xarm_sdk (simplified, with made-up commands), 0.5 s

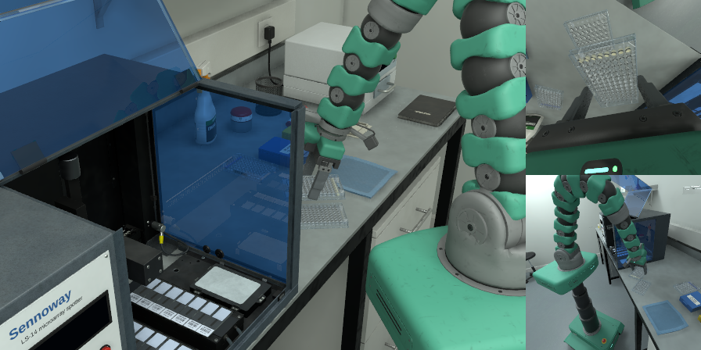R 446 180 113, 9 28 -96, -99 14 -5, 80. Camera -703 554 800, 85 -20 -49, -22 -97 1
arm.set_servo_cartesian([446.2, 180.5, 112.7, -177.2, 16.5, -97.4])
arm.set_gripper_position(615)

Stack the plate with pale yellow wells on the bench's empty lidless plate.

arm.set_servo_cartesian([446.9, 182.8, 108.5, -176.8, 16.5, -97.3])
arm.set_gripper_position(570)
